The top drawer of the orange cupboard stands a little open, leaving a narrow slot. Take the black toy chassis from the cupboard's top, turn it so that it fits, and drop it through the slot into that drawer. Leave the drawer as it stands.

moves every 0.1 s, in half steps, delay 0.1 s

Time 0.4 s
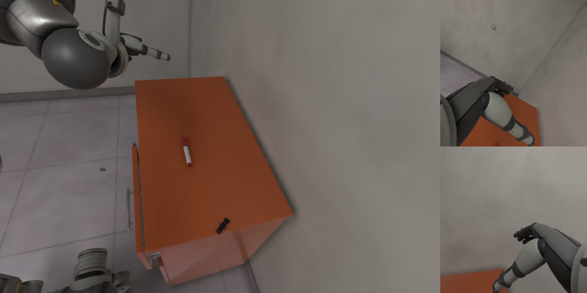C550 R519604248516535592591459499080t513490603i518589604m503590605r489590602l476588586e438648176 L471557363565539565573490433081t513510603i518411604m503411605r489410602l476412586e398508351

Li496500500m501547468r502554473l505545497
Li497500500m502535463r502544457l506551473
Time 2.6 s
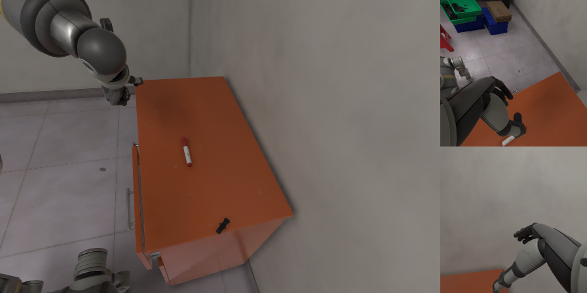C550 R519604249516535592591459500080t513490603i518589604m503590605r489590602l476588586e438648176 L453591371540563567579440509018t514482591i514440591m505463563r492466556l482467550e387531367

L479542500476470490500
L481540499476470490500
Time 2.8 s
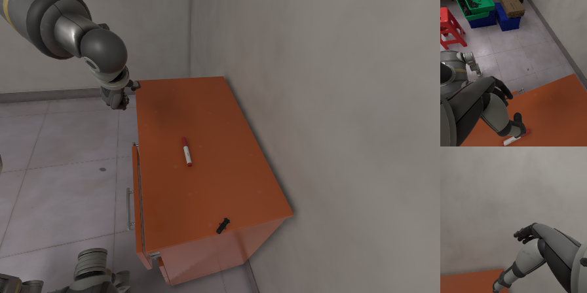C550 R519604248516535592591459500080t513490603i518589604m503590605r489590602l476588586e438648176 L451596371535567565575438523019t514482591i514439591m505463563r492466556l482467550e384536369

L482538496477470492500
L485538492477470492500
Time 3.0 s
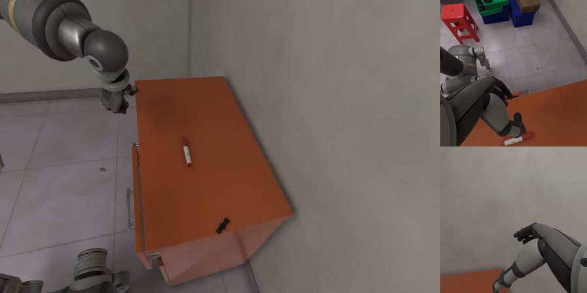C550 R519604249516535592591459500080t513490603i518589604m503590605r489590602l476588586e438648176 L449600371530572562570438537019t514482591i514439591m505463563r492466556l482467550e381540370

L488536490477468492500
L490536490478468493500
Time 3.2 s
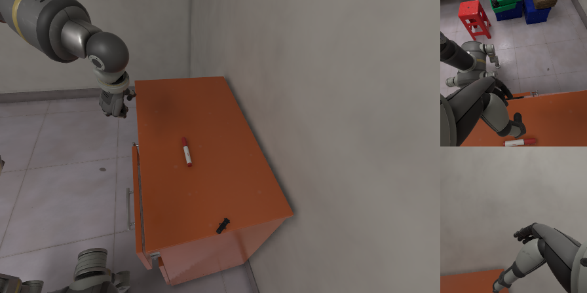C550 R519604248516535592591459500080t513490603i518589604m503590605r489590602l476588586e438648176 L447604370526576560562440550019t514482591i514439591m505463563r492466556l482467550e379542370

L492534486479468495500
L497532481481468494500
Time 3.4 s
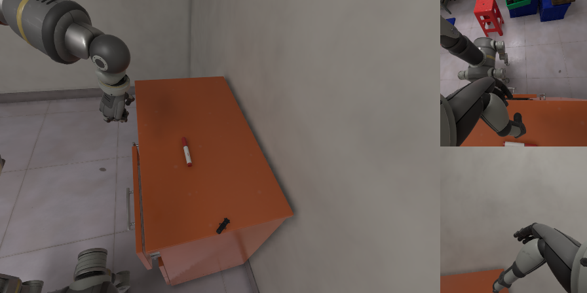C550 R519604248516535592591459500080t513490603i518589604m503590605r489590602l476588586e438648176 L446608368520580556554443562019t514482591i514439591m505463563r492466556l482467550e378543370

L502532478480468492500
L505530475481466494500
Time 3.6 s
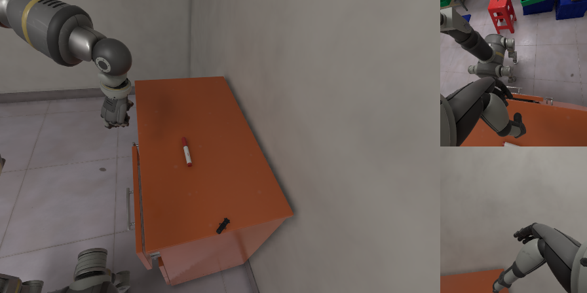C550 R519604248516535592591459500080t513490603i518589604m503590605r489590602l476588586e438648176 L445612366516584552545447572019t514482591i514439591m505463563r492466556l482467550e378544370

L508528473482466496500
L516528471482466496500
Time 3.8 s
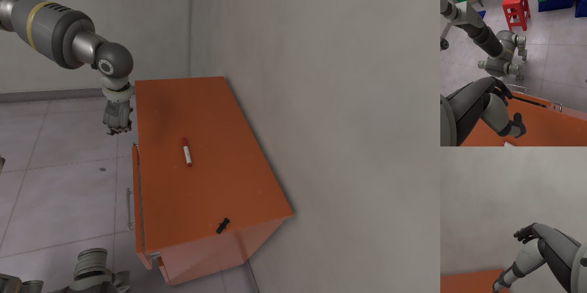C550 R519604248516535592591459500080t513490603i518589604m503590605r489590602l476588586e438648176 L446615363511587548534451581019t514482591i514439591m505463563r492466556l482467550e378546371

L523528467482466496500
L528526463484464495500
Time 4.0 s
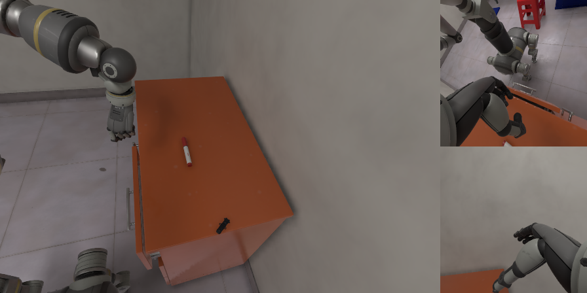C550 R519604248516535592591459499080t513490603i518589604m503590605r489590602l476588586e438648176 L448619360506590543522457587019t514482591i514439591m505463563r492466556l482467550e379548372

L536526461485464497500
L544526459483466498500
